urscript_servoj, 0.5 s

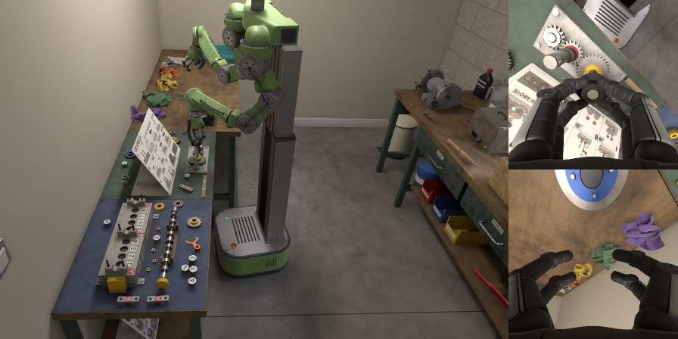R joints 61 -32 82 77 130 133 41, 281 -570 1130, 17 -33 -93, 88 47 0, 52, tips 19 -34 134, 18 34 133, -18 34 134, -18 -34 134. L joints -38 -32 56 83 128 137 105, 330 5 956, 0 0 -100, -50 87 0, 11, tips 19 13 146, 18 -14 146, -18 -14 146, -18 14 146. Torso joints 846. Base. Camera 482 1741 2023, -22 -78 -58, -97 23 5
servoj([1.0708, -0.5556, 1.4277, 1.3472, 2.2746, 2.3265, 0.7205]) # right
rq_move(150) # right
set_thumb([0.019, -0.034, 0.134]) # right
set_index([0.018, 0.034, 0.133]) # right
set_middle([-0.018, 0.034, 0.134]) # right
set_ring([-0.018, -0.034, 0.134]) # right
servoj([-0.6569, -0.5623, 0.9861, 1.4513, 2.2314, 2.3949, 1.8404]) # left
rq_move(232) # left
set_thumb([0.019, 0.013, 0.146]) # left
set_index([0.018, -0.014, 0.146]) # left
set_middle([-0.018, -0.014, 0.146]) # left
set_ring([-0.018, 0.014, 0.146]) # left
set_torso([0.846])
set_base([0.000, 0.000, 0.0000])

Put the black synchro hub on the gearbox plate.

rq_move(149) # right
set_thumb([0.019, -0.034, 0.133]) # right
set_middle([-0.018, 0.034, 0.133]) # right
set_ring([-0.018, -0.033, 0.133]) # right
servoj([-0.6585, -0.4645, 0.7480, 1.4353, 2.4035, 2.1297, 2.0143]) # left
rq_move(255) # left
set_thumb([0.018, 0.003, 0.141]) # left
set_index([0.020, 0.001, 0.140]) # left
set_middle([-0.016, 0.002, 0.139]) # left
set_ring([-0.016, -0.001, 0.140]) # left
set_base([0.000, 0.000, -0.0002])
